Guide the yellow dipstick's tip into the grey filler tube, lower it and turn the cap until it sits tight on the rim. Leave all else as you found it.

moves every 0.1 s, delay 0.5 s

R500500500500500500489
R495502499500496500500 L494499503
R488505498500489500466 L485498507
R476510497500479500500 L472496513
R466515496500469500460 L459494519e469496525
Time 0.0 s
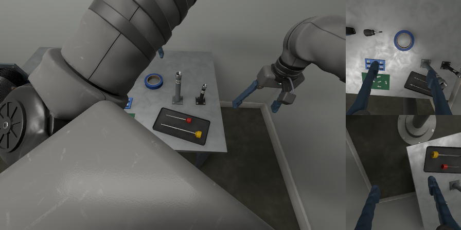C558 R575611326500600500401500512124e623549257 L471605393500600500599500488124e515506331

R458522495500462500470 L451492523e461496529
R455526494500459500469 L446491525e457497529
R454531494500458500500 L446491525e456500528
R454534494500458500500 L446491525e456502527
R454539494500458500500 L449492524e458503523
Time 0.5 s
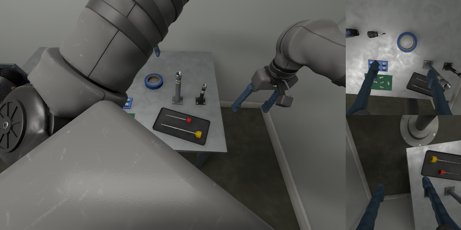C558 R572613325500600500400500501098e622550259 L467605395500600500599500488124e512506334

R454542494500459500500 L455493521e462504519
R458542494500462500500 L464495517
R463539495500467501500 L472496512
R471532496500473501500 L482498508
R478525497500480500500e482528500
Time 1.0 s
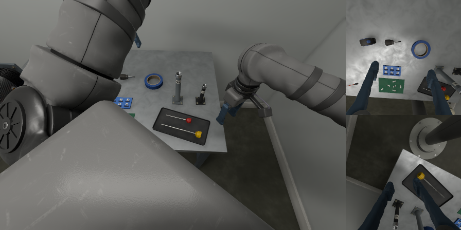C558 R552626323500600500420500439050e614564266 L442600406500600499599500488124e494505346

R486516498501487500500 L497499502
hold
R498503499
hold
hold
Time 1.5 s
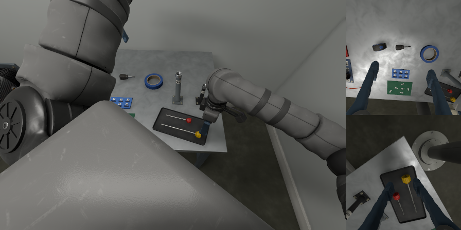C558 R536641321500600499457499410050e603581270 L430599412500600500599500488124e481506352

hold
R500507500500500500497
R500515500500500500492
R501526500
R501532501
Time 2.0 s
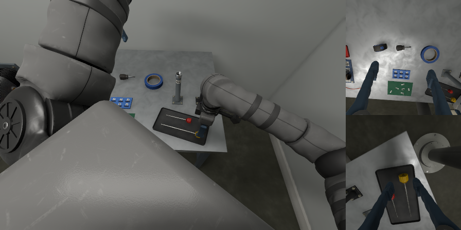C558 R533645320500600500468500405050e600587270 L429598412500600500599500488124e481507352

R501534501
R500530501
R500524500500500500500
R500517500
R500510500
R500505500
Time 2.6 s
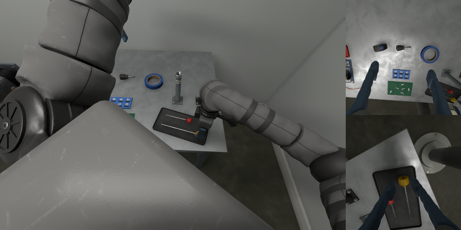C558 R533652320500600500468500405042e598591268 L429598412500600500599500488124e481507352

hold
R500500499500500500460
R500500500500500500460
R500500500500500500460
hold
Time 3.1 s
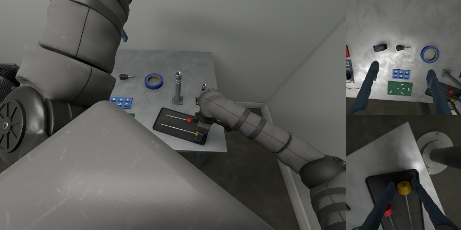C558 R533662320500600500468500405042e596597266 L429598412500600500599500488124e481507352

R500500500500500500471
hold
hold
hold
R500492500e500498502
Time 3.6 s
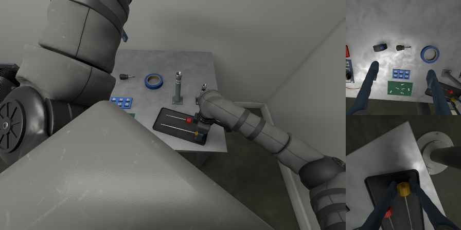C558 R533663320500600500468500405026e596598266 L429598412500600500599500488124e481507352

R501483501500499499500e502492505
R502471503500496498500
R504462507499491496500
R508454513498482492500
R511451519498474488500
R512451524499469485500e486456528
R512453526500467484500e483460524
R510453527501467483500e483464521
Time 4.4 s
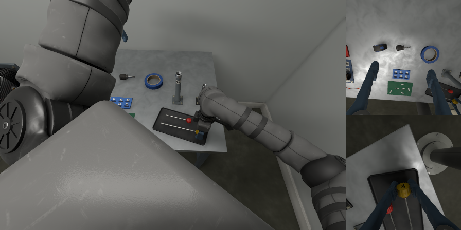C558 R533658320501600500469500405025e597595267 L429598412500600500599500488124e481507352

R509452527503467482500
R506450527505467482500
R503447528507467483500
R500446528509467484500e495467508
R497445529511468484500
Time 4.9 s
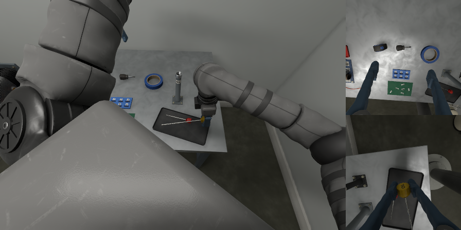C558 R537638328517598502505501400025e593578278 L429598412500600500599500488124e481507352

R495446529513468485500
R492447529514468486500e504487499
R489447530516468487500e508496497
R486448530517468489500
R483450530518468491500
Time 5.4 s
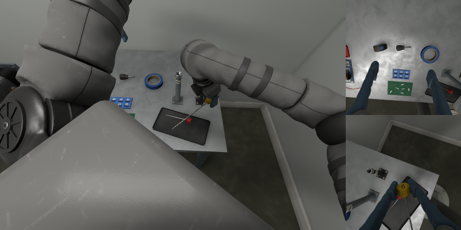C558 R540619339535592520548500412025e588563283 L429598412500600500599500488124e481507352

R480452530519469492500
R477453530521469494500
R474455530522469496500
R471457530523468498500
R467458530524468500500
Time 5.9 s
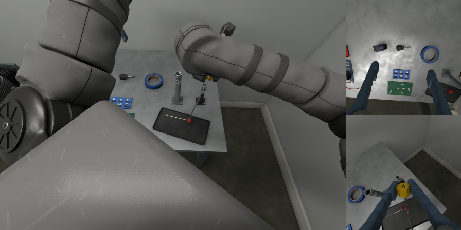C558 R536593353534574558586501449025e590558283 L429598412500600500599500488124e481507352

R463460530524468502500
R461463529524469504500
R463469526522472505500
R465477522520476506500
R471485517516482506500
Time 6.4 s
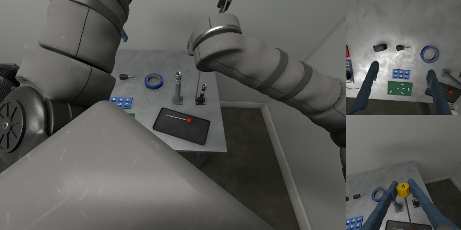C558 R526574366507551585600501492025e596564280 L429598412500600500599500488124e481507352

R477491513511487505500
R486496508506492504500
R493499504503496502500
R498500501
hold
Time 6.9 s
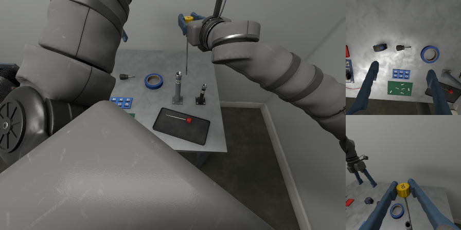C558 R512560377470524592595501530025e601568276 L429598412500600500599500488124e481507352

hold
R501505500
R501510498
R502518496
R503523495
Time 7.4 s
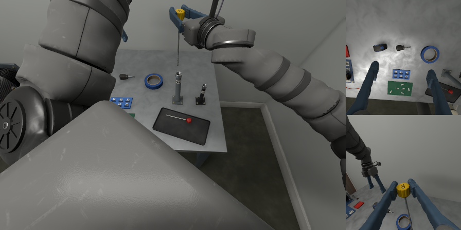C558 R504556381456510589589501545025e599571276 L429598412500600500599500488124e481507352

R502528496
R501533498
R500541499
R500549500e493540486
R500555499
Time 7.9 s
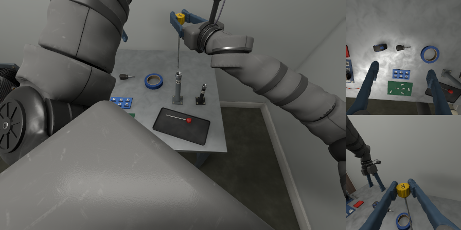C558 R505560380456510589590501545025e600573275 L429598412500600500599500488124e481507352

R500557499
R501558498
R501557498
R501552498
R500544499
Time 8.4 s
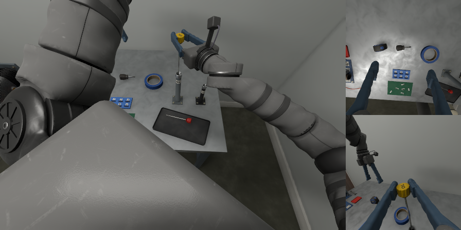C558 R505577379456510589590501545025e599585271 L429598412500600500599500488124e481507352

R501534499
R501525499
R501515499
R500507500
hold
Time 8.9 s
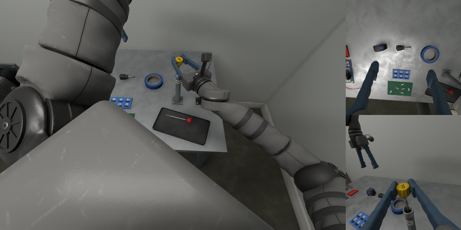C558 R505600379456510589590501545025e595602264 L429598412500600500599500488124e481507352

hold
hold
R500500500
R500502500
R500504500
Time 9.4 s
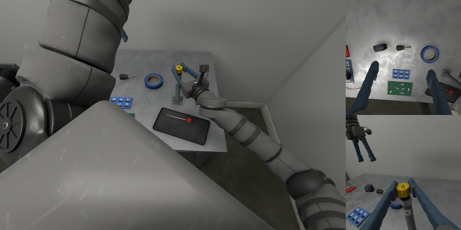C558 R506609379456510589590501545025e592608260 L429598412500600500599500488124e481507352

R500506501
R499506502
R499505502
R498505503
R500500501500500500500
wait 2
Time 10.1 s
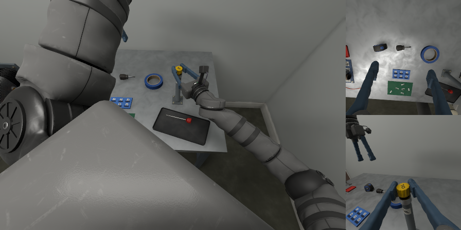C558 R506610379456510589590501545025e592608260 L429598412500600500599500488124e481507352

R499500501
hold
hold
R500500500
hold
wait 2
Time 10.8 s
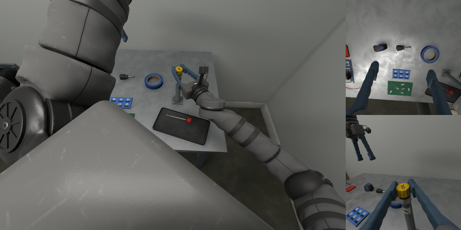C558 R506611379456510589590501545024e591609260 L429598412500600500599500488124e481507353

R499500501500500500528 L509498495500499500494
R499500502 L520496490499497499481
L536494483498494499500
R500499500 L547493478498492499470e538492479
R504498491 L555493474497492499500e543492474
R510497480 L558494473497492498487e543494472
R516497466 L557496473497491498500e543498472
R521496455 L558498473497491498487e541500471
R525495448 L558500472496491498500e540502469
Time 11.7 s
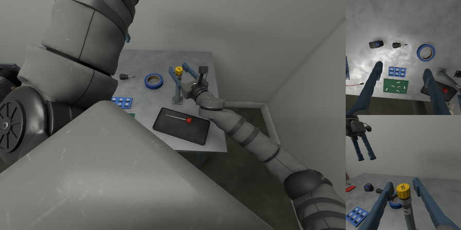C558 R505611379456510589590501545051e591609260 L435597409501600499600499491106e486506350

R526495446 L558502472496491498487e538505469
R526495445 L557504472496491498500e537507468
R524496448 L554505474497492499500e532506469
R517497463 L538504482498494499500e514494478
L520502490e493479489
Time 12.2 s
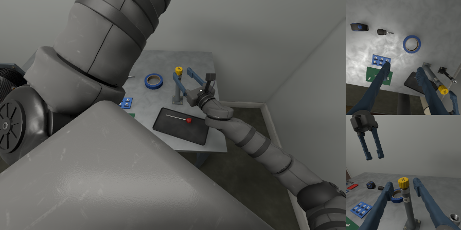C558 R511609367456510589590501544052e598610253 L461595397503600496600497506068e505503338

R502499495 L505500497499499499500e476468498
L501500500e468465501
R501500499 L502500500499500500495e467468501
R505499489 L518502493499498499500e486480493
R510498478 L536505484498495499500e508494483
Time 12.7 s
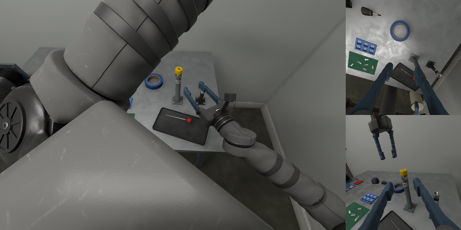C558 R520608348456510589590501544052e611612235 L482596388505600493599496517055e520505325

R513498473 L551509476498493499500e526506475
R512498476 L554513474497492499497e528509475
R507499485 L546521477497493499500e521509482
L536528482498494499500e510505493
L523530488e504505502
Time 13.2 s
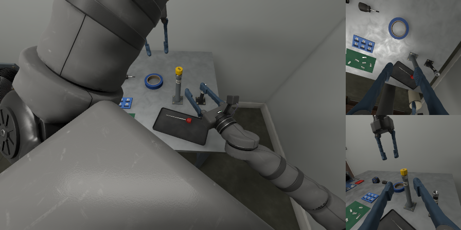C558 R522607344456510589590501545052e613611232 L486597386506599491598496519055e510493324

L511527493e502506506
L504521497e502507507
L501516499500500500497e502507506
L500509500
hold
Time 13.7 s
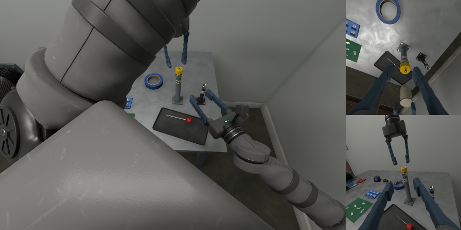C558 R526607337456510589590501545052e617611224 L506605376508599489596496529048e519496315

hold
L500501500
hold
hold
hold
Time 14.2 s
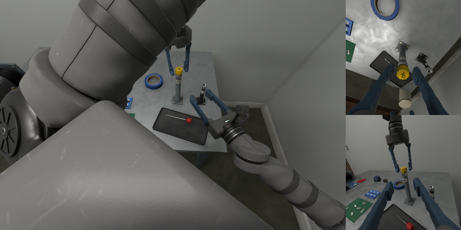C558 R526607337456510589590501545052e617611224 L507613375508599489595496530046e520498318

hold
L500499499500500500460
L499499498500500500460
L499499498500503499460
L499500499501509499500
L500500500502527497460e486489506
L500500500504546495500
L500500500504560493500e479485509
L500500500505565492500e486491506
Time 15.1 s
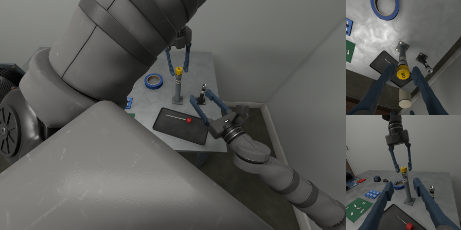C558 R526607337456510589590501545052e617611224 L507613375508599489595496530045e520498317

L500500500505566491500e493496504
L500500500504566491500e495498503
L500500500504567491500e496499503
L500500500504567492500e497500503
L500500500504567492500e498500502
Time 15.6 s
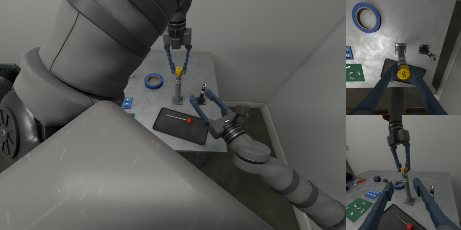C558 R526607337456510589589501545052e617611224 L507613375507599489596491475030e515494319

L500500500505567492500e500500501
L499500500506567492500e501500499
L499500500506567492500e501500498
L500500500506567492500e501499498
L500500500506567492500e501499498
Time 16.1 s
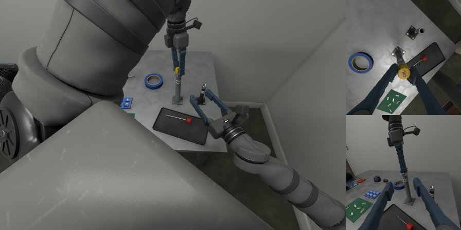C558 R526607337456510589590501545052e617611224 L507613375508599489531487406030e514493320

L500500500507567492500e500499498
L500500500507567491500e499498498
L500499500506567491500e499498499
L500499500505567491500e498498501
L500499500505567491500e497498501
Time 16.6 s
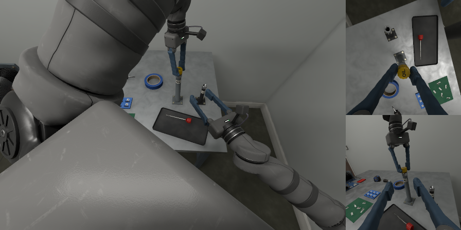C558 R526607337456510589590501545052e617611224 L507613375507599488437495422030e513494320

L500500500505567491500e496498502
L500500500505567491500e496498502
L500500500505567491500e496498503
L500500500504567491500e496499503
L500500500504567491500e497499503
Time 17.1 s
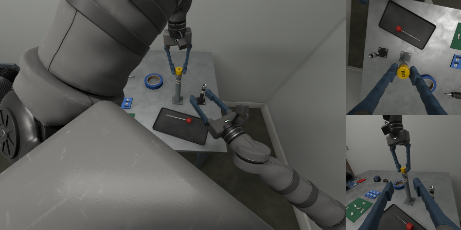C558 R526607337456510589590501545052e617611224 L507613375507599489401508510030e514494320

L499500500504567492500e498500502
L499500500505567492500e499500501
L499500500506567492500e499499500
L500500500506564492514e500499499
L500500500505545495500e500499499
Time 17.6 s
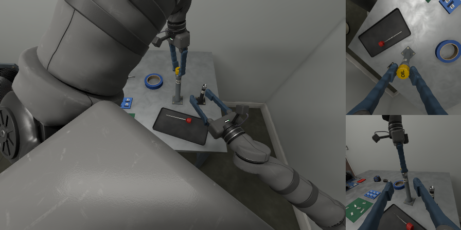C558 R526607337456510589590501545052e617611224 L507613375507599489456513589030e514493320

L500499500503524497500e500500499
L500499500e500499499
L500500500500498500500
L500500500498478503500
L500500500496455506500
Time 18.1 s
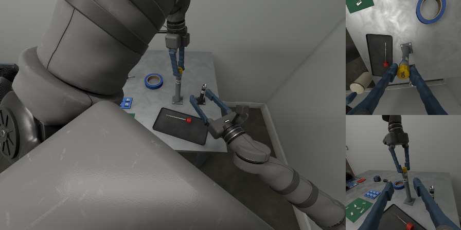C558 R526607337456510589590501545052e617611224 L507613375508599488550506587030e513493320

R500500500 L500500500495439507500
L500500500495432508500e520516492
L500500500495431508500e509508496
L500500501494431508500e501501500
L500500500494431508500e500500500
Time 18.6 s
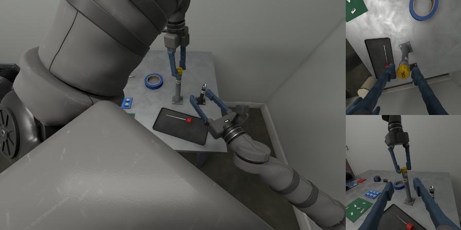C558 R526607337456510589590501545052e617611224 L507613375508599489549506587044e515494320

L500500500495431508500e499499500
L500500500495430508500e500499500
L501500500495430508500e500499500
L500500500495430508500e500500500
L500500500494431508500e499500500
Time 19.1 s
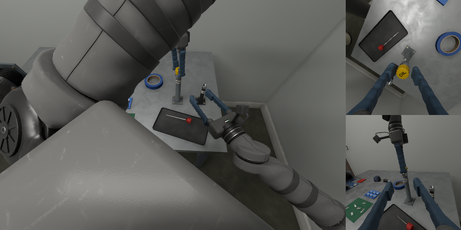C558 R526607337456510589590501545052e617611224 L507613375508599489453514587044e522500317

L500500500494431508500e499500501
L500500500494431508500e499500501
L500500500495430508500e499499500
L500500500495430508500e499499500
L500500500495430508500e499499500
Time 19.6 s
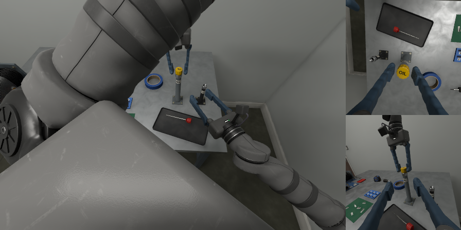C558 R526607337456510589590501545052e617611224 L507613375508599489400508503044e522500317

L500500500494431508500e502502500
L500500500494431508500e503503500
L500500500494431508500e502503500
L500500500494430508500e500500500
L500500500494430508500e499499501
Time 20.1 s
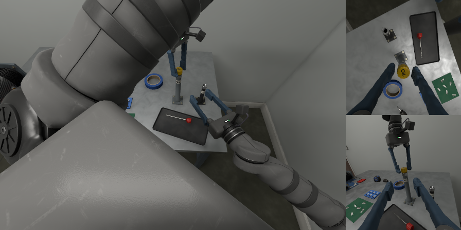C558 R526607337456510589590501545052e617611224 L507613375508599489447495416044e521499317

L500500500495430508500e499499501
L500500500495431508500e499499500
L500500500495431508500e499499500
L500500500494431507500e500501500
L500500500494430507500e500501500
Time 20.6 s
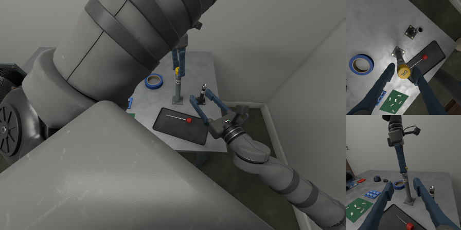C558 R526607337456510589590501545052e617611224 L507613375508599488536486408044e522500317

L500500500495433507460e501501500
L500500500496451506460e499499500
L500500500498472503460e498498501
L500500500499489501500e497498501
Le498498501
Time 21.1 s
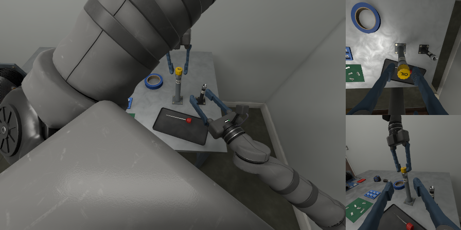C558 R526607337456510589590501545052e617611224 L507613375508599489599491495044e522500317

L500500500500499500469
hold
hold
hold
hold
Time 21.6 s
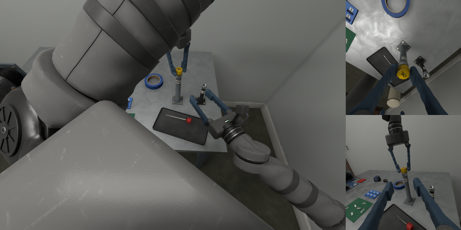C558 R526607337456510589590501545052e617611224 L507613375508599489588498548030e522500317

L500500500502523498500e500500500
L500500500504546495500e490492504
L500500500505563493500e478482509
L500500500505568491500e471478512
L500500500505569491500e477483510
L500500500505570490500e486491507
L500499500505570490500e493496504
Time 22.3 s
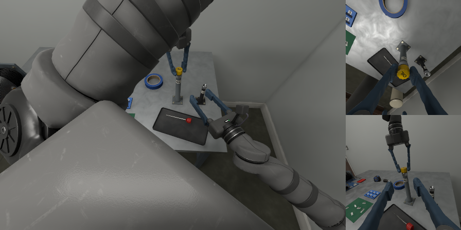C558 R526607337456510589590501545052e617611224 L507613375508599489593497537030e521500317

L500499500504569491500e495498504
L499499500504569491500e497499503
L499499500505569492500e498500502
L499499500505570492500e499500500
L499499500506570492500e500500500
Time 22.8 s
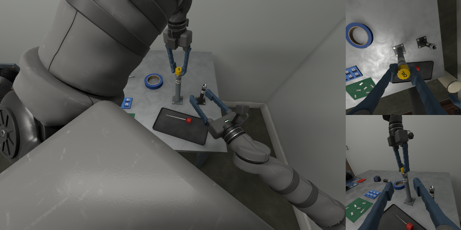C558 R526607337456510589589501545052e617611224 L507613375507599490580488441030e515494319

L499499500506570492500e501500499
L499500500507570492500e501499498
L499500500507570492500e501499498
L499500500507570492500e500499498
L500499500506570491500e500499499
